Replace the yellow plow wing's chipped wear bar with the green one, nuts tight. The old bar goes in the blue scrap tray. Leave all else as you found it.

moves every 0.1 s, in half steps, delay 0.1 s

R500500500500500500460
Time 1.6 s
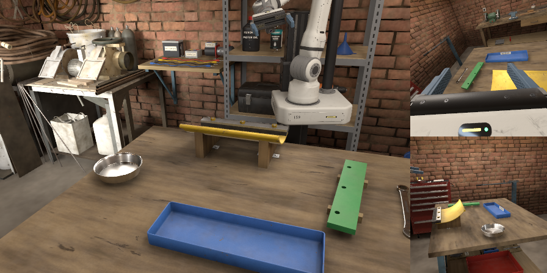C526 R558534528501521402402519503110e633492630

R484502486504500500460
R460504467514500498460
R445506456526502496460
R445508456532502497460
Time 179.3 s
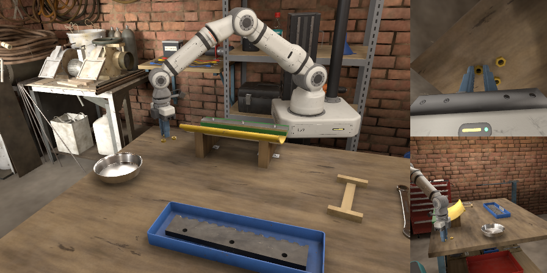C526 R455633535500600500560500420016e533530560

hold
R500464500
R502426501499500502500
R503402499497496512500
R506406496494490519500
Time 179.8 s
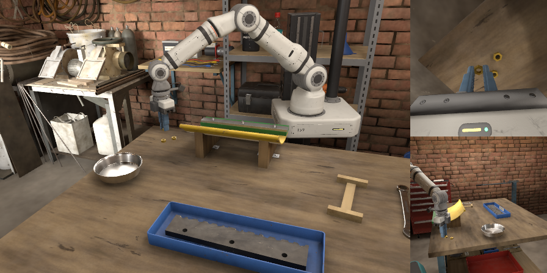C526 R455623535498600500561501420016e536527561

R510416493492484527500
R513428490493480532500
R520440489492478534500
R528446486494478533500
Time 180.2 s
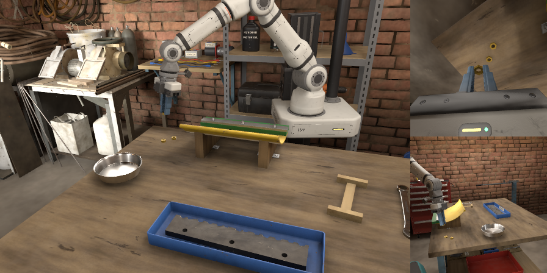C526 R458606533476597492570511429016e552510565

R542450484495478531500
R553452480496476529500
R575460474500472520500
R594468469506466511500
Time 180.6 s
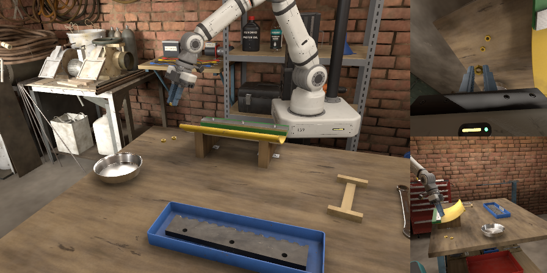C526 R469596529460590484578525442016e569500568

R609482465509464504500
R611492466511464500500
R611500466510464498500
R609502467511464496500
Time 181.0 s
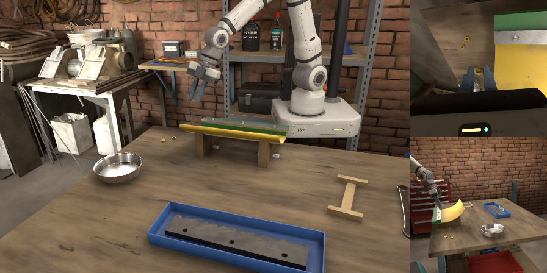C526 R491593522462590480589530466016e585494571

R599504474515468487500
R586504479519472478500
R576506481520476474500
R573506482520478474500
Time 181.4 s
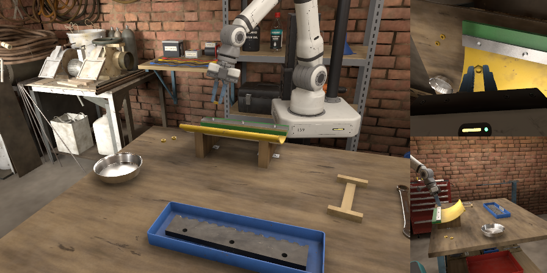C526 R510594517477596485597521488016e591493572

R574508485521478472500
R572512486521478472500
R568524484517484477500
R564534484514482484500
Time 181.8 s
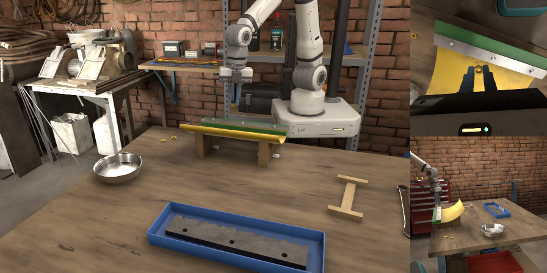C526 R525597513496600497600504504016e590493568

R541526492509450491500
R514510498504412495500
R500500500499392497500
R498498499498390499500
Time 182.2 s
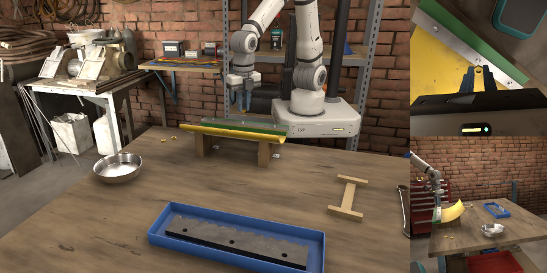C526 R530601512501600500584499554016e589494566

R500500500499390502500
R500500500499388502500
R500500500500388500500
R500498500500396500500
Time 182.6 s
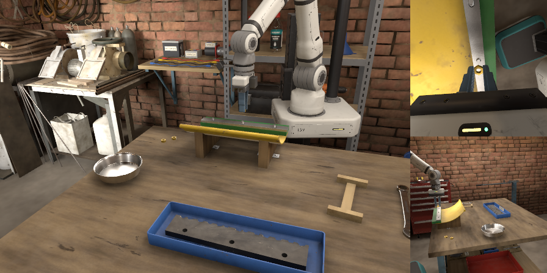C526 R530601512500600500521500598016e590494566

R500498500500432500500
R500500500500472500500
hold
hold
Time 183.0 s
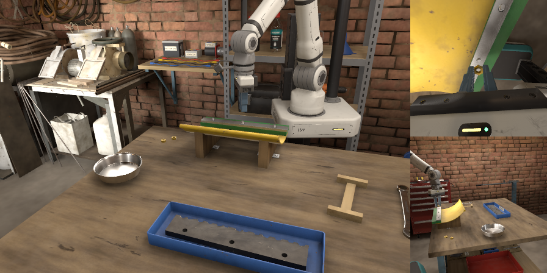C526 R530601512500600500491500600016e590494566

R499514502
R497528501
R497536501
R500534500
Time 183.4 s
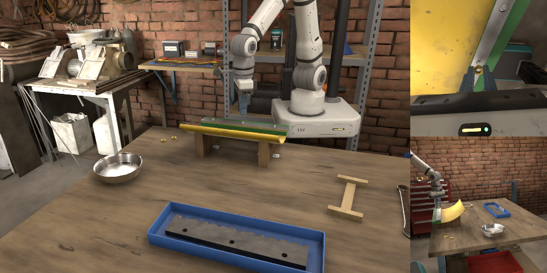C526 R530605512500600500491500600016e588495564

R500528500
R500522500
R500518500
R500514500
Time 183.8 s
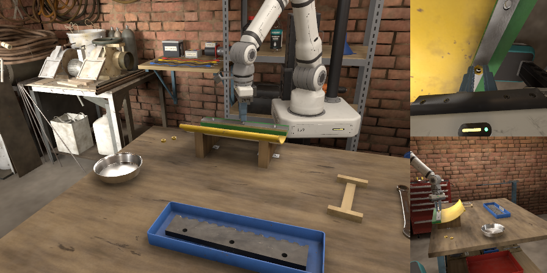C526 R530610513500600501491499600016e585496562

R501508498
hold
hold
R500508500500546500500
R500508500500592500500
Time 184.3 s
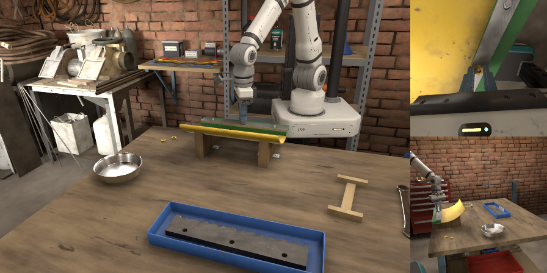C526 R530611512499600500493500600016e585496562

R501508498500616500500
R501508498500618500500
R501508498500618500500
R501508498500618500500
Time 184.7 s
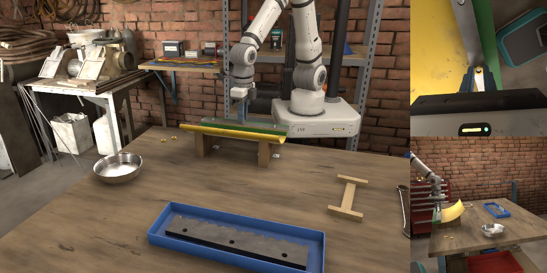C526 R530611513500600500567500574016e585496562

R499508497500618500500
R499508497500620500500
R499508497499620502500
R499508497499618502500
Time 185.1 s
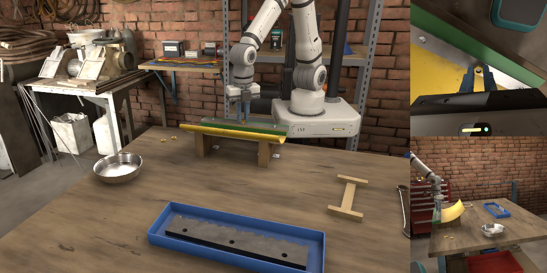C526 R530611513500600500600500500016e585496562

R498508499500618500500
R498508499500620500500
R498508499500620500500
R498508499499618502500
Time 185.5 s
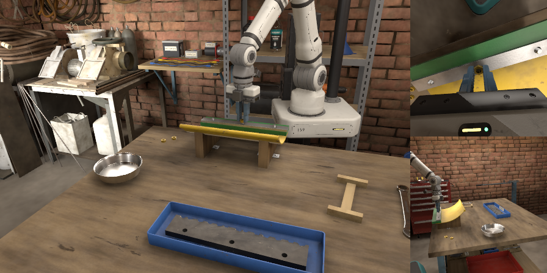C526 R530611513500600500567500426016e585496562

R498508499499618502500
R498506499500618500500
R498506499500620500500
R498506499500620500500
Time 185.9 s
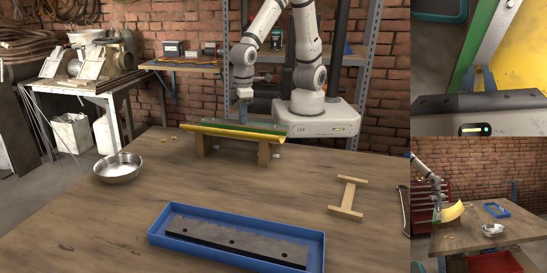C526 R530611512500600500491500400016e585496562

R498506499499620502500
R498506499499618502500
R498506499500618500500
R500506500500618500500
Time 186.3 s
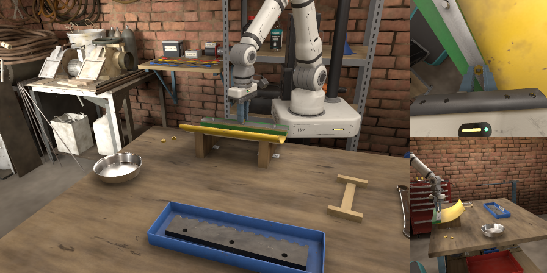C526 R530611512500600500420500440016e585496562

R500506500500620500500
R500506500500612500510
R500506500500572500509
R500506500500530500500
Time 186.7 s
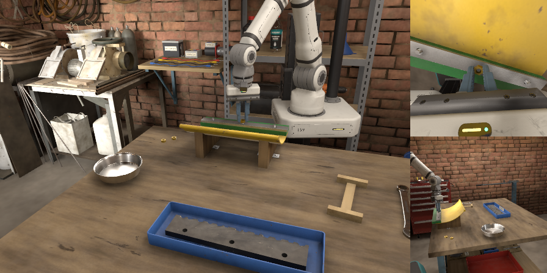C526 R530611513500600500401500514018e585496562

hold
R500500500500494500500
R500500500500456500500
R500500500500414500500
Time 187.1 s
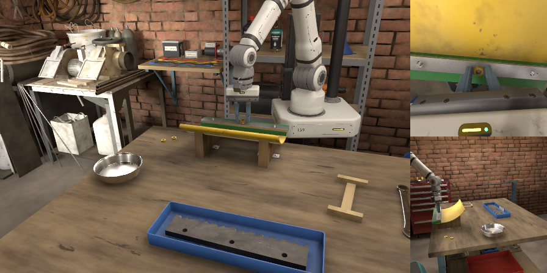C526 R530612512500600500401500516025e585496562

R500498500500392500500
R500498500500386500500
R500500500500386500500
R500500500500386500500
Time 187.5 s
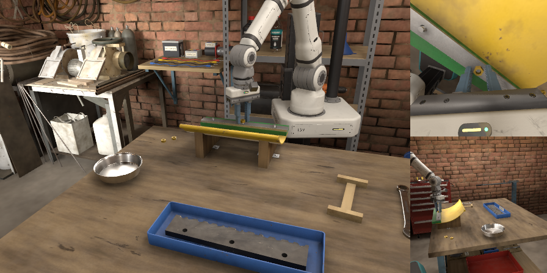C526 R530612512500600500417500444025e585496562

R500500500500388500500
R500498500500386500500
R500500500500386500500
R500500500500386500500
